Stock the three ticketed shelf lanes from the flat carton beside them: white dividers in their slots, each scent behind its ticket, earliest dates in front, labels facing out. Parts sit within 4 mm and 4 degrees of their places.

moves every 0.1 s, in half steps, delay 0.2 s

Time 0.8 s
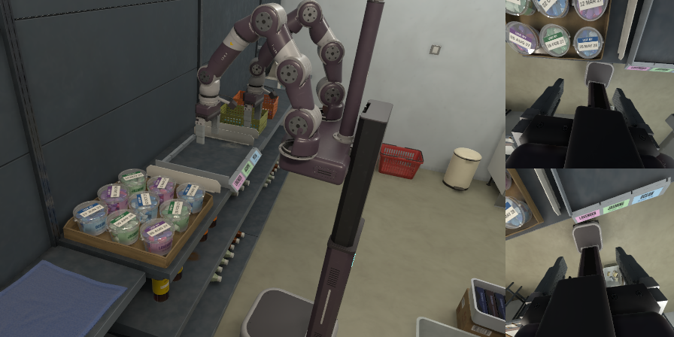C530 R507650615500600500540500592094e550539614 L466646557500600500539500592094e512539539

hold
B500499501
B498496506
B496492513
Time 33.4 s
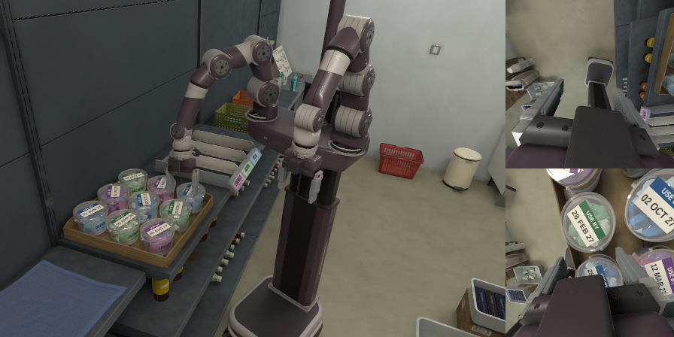C530 R446698541507595469406517530094e471583576 L541646474499600500420500560094e570539514

R507548499
R503552499
R503550499
R505530494
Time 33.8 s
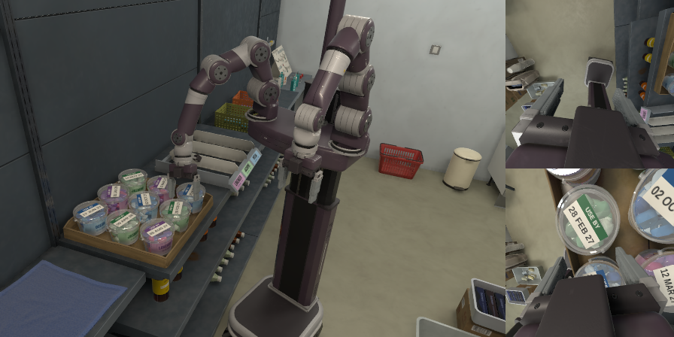C530 R447706541508595469406517530094e470592574 L541646474499600500420500560094e570539514

R506506487
R504484488
R501470494
R504462497498498499500
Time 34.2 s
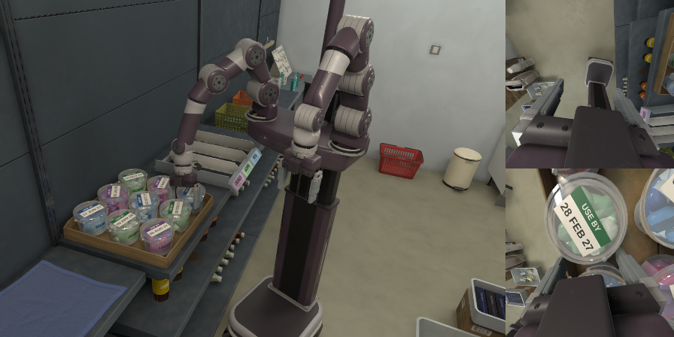C530 R447712539508595469406517530094e470595573 L541646474500600500420500560094e570539514

R509458500
R515464501
R512476499504496502500
R480490495516478508500
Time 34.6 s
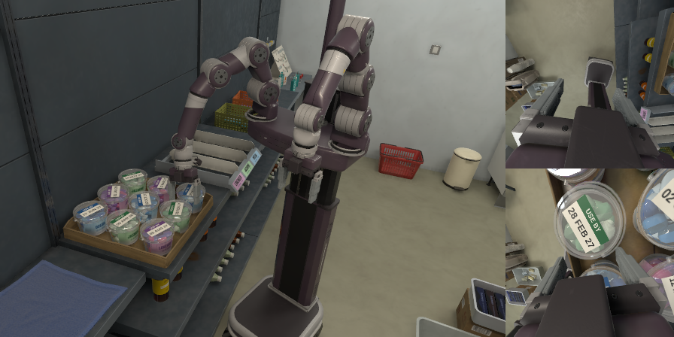C530 R448704539508594468406518529094e472588574 L541646474500600500420500560094e570539514

R448500483531460513500
R448506452539448517500
R467502426538450519500
R497484438524468514500
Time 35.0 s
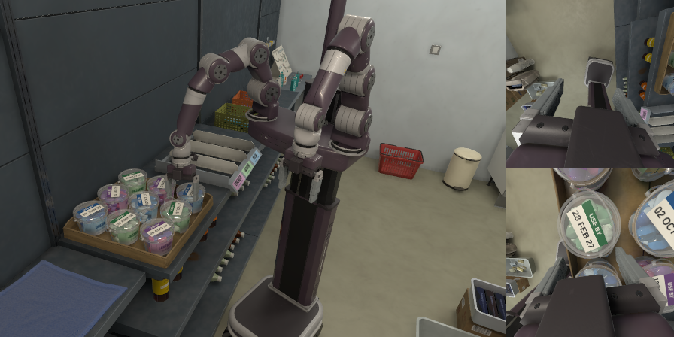C530 R443702536506599484401508513094e467586562 L541646474499600499420500560094e570539514

R524464469
R538458494501498503500
R540466504
R527478504
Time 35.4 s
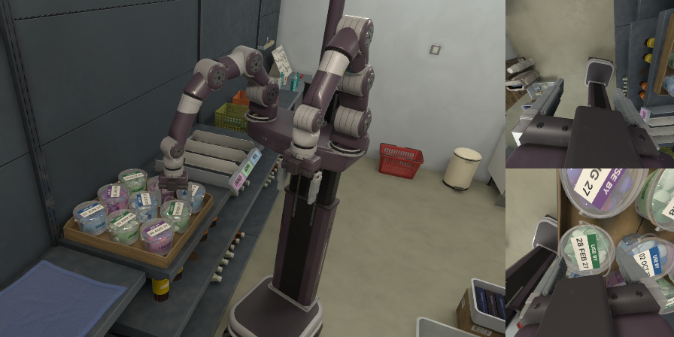C530 R443698525500600500400500494094e472583554 L541646473500600500420500560094e570539514

R509488500501500498466
R483498498
R465506498500500500460
R472504502500500500460
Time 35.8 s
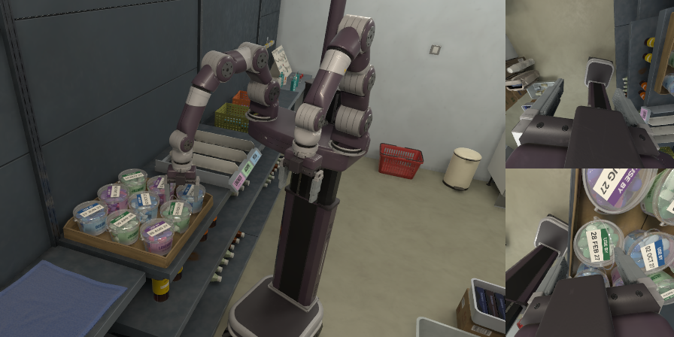C530 R447694526500600500400500494061e473580554 L541646474499600500420500560094e570539514

R489498504500500500466
hold
R504498502
hold
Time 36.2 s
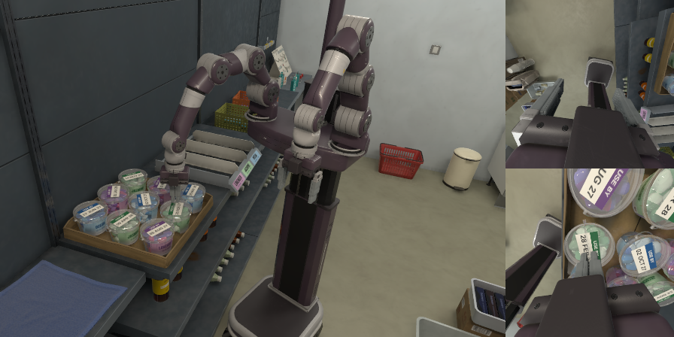C530 R442695526500600500400500494003e471582554 L541646474499600500420500560094e570539514

hold
hold
R502474501
R502446501
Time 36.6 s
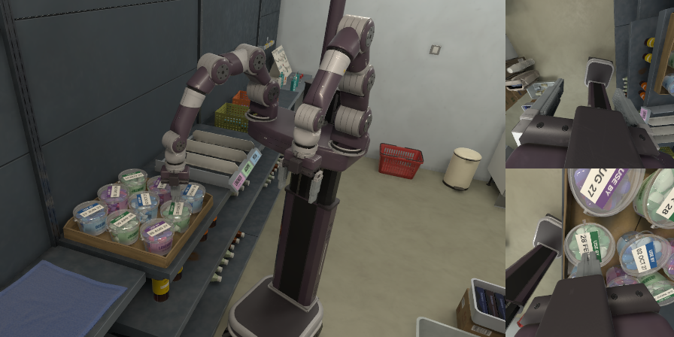C530 R442695526500600501400500494003e471582554 L541646474499600500420500560094e570539514

R502412501497504501500
R505388509498506499500
R510394543500508500500
R518422582500508500500
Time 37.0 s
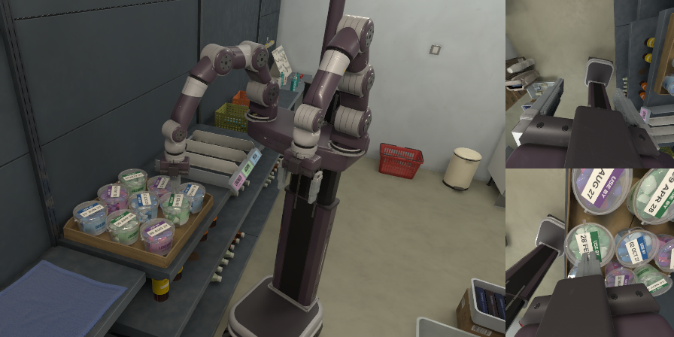C530 R442679526500600500400500496003e475570559 L541646473500600500420500560094e570539514

R520458614500508500500
R520482632501508498500
R521494639503508499500
R521496638503508499500e520480572 Le498498499
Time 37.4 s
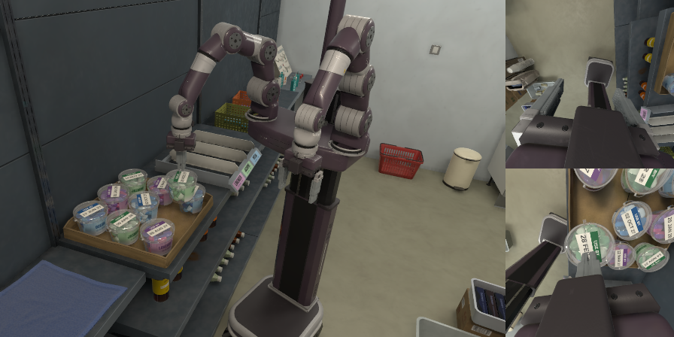C530 R446669548500600499400500502003e480557574 L541646474499600500420500560094e570539514

R526498638503508499500e521480571
R531498636502508501500e511474563 Le499496497
R538496637502508501500e502470559 Le498500499
R541496634502508501500e499472562 Le499502502
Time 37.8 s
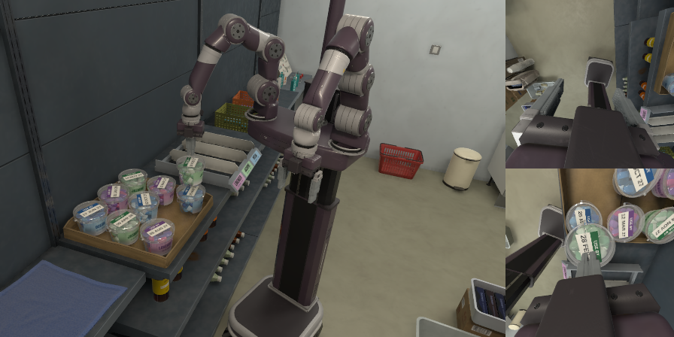C530 R451670576500600499400500508003e484552588 L541646474500600500420500560094e569538513

R545496631503510499500e502480563
R550498629503510499500e505484567 Le499500497
R554496629502508501500
R558496627502508501500
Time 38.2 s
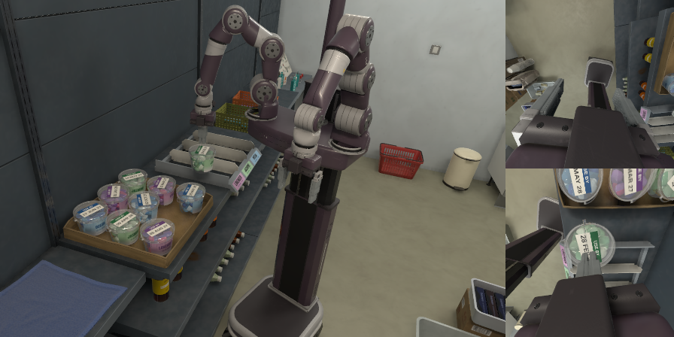C530 R459669604500600499401500514003e484547602 L541646474500600500420500560094e569538513

R563496625503508499500
R566498624503508499500
R567498622503508499500
R568500620501508498500
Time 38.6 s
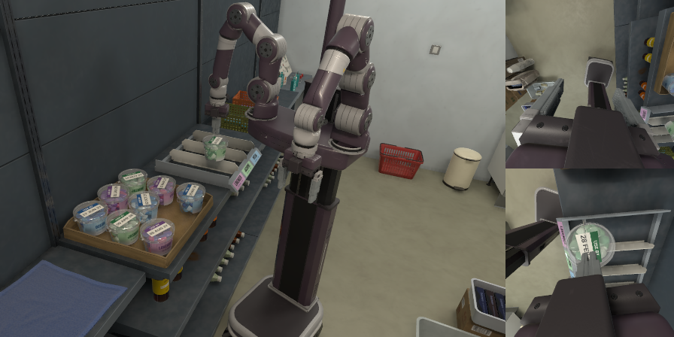C530 R472670630499600499402499520003e491547617 L541646474499600500420500560094e569538513

R565516612501508498500
R555538601503508499500
R535568564503508499500
R516584526501506498500
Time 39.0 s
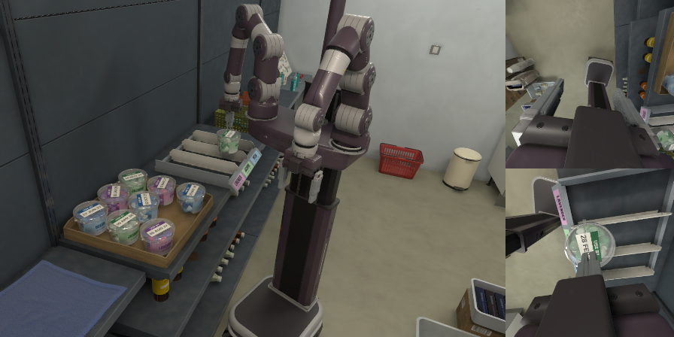C530 R484674653499600499403499525003e496551633 L541646474499600500420500560094e569538513

R505572503501504498500
R501544498
R502520496
R502506496
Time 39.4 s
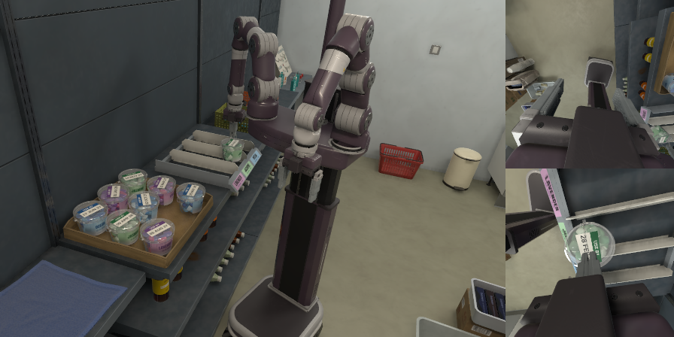C530 R486689657500600500404500529003e492563644 L541646474499600499420500560094e569538513

R503500499
R503498499500502500500
hold
hold
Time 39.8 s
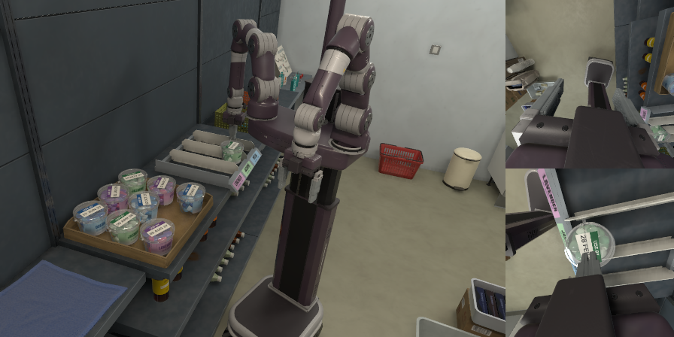C530 R486690657500600500404500529003e492564645 L541646474499600500420500560094e569538513

hold
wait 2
R501498498
hold
hold
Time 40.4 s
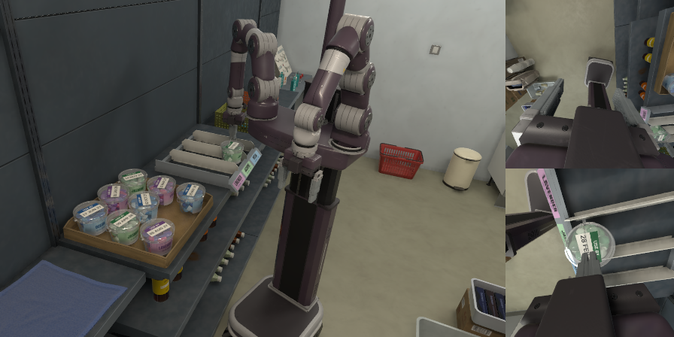C530 R486690657500600500404500529003e492565645 L541646474499600500420500560094e569538513

hold
R503500504500498500500
R502504510
R503514508
R502520501
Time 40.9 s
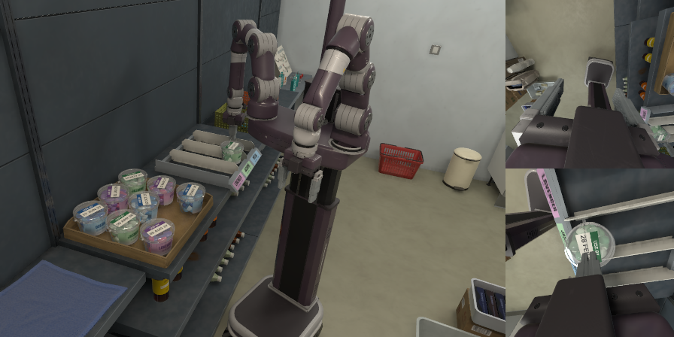C530 R486691658500600500404500529003e492565645 L541646474499600500420500560094e569538513

R501522498e499524502 Le500502500
R501518498e500520500
R503510499e504514497 Le500502500
R503504499e504506497
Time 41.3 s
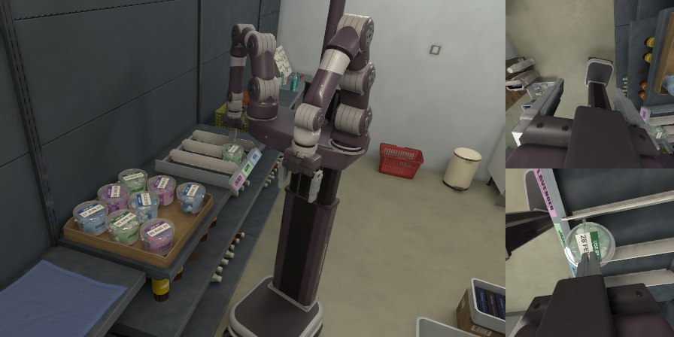C530 R486696658500600500404500529003e491570647 L541646474499600499420500560094e569539513

Re502502496
hold
hold
hold
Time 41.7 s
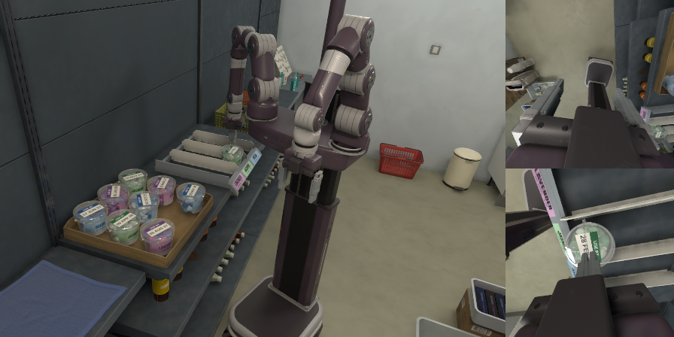C530 R486697658500600500404500529003e491571646 L541646474499600499420500560094e569539514

R501500498500500500519
hold
hold
hold
hold
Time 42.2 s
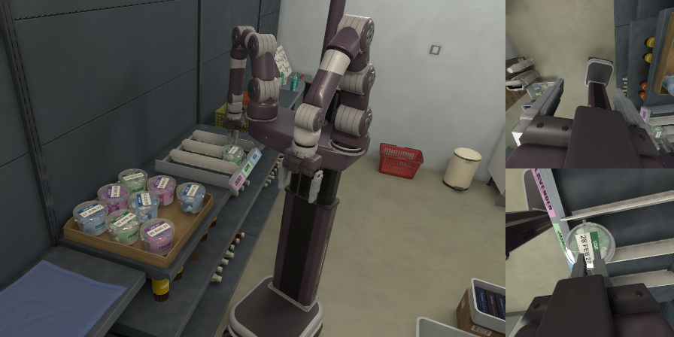C530 R486697658500600500404500529022e491571646 L541646474499600500420500560094e569539514

hold
R501486498
R501464498
R503452499
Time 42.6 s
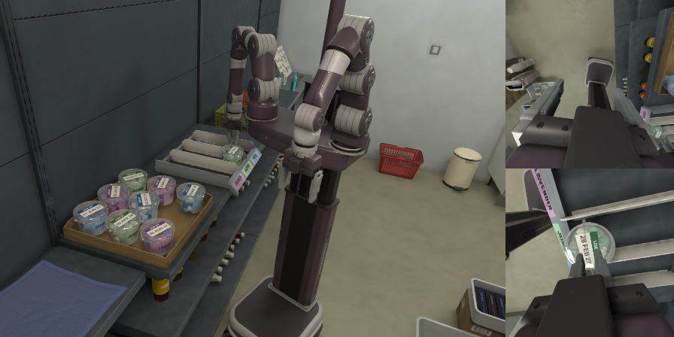C530 R486697658500600500404500529022e492571646 L541646474499600499420500560094e569539514

R503454499
R503468499
hold
hold
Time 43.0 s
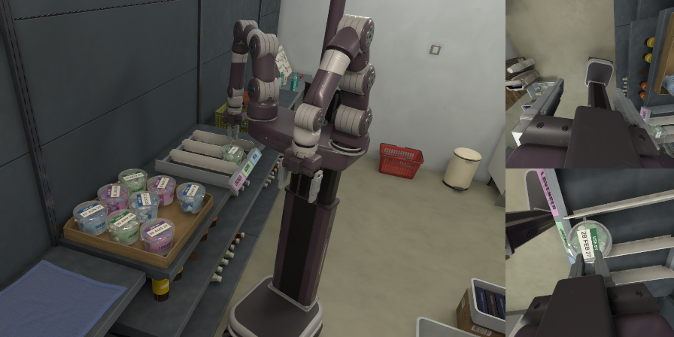C530 R486688658500600500404500529022e494563641 L541646474499600499420500560094e569539514

hold
hold
R500498500
R500498500
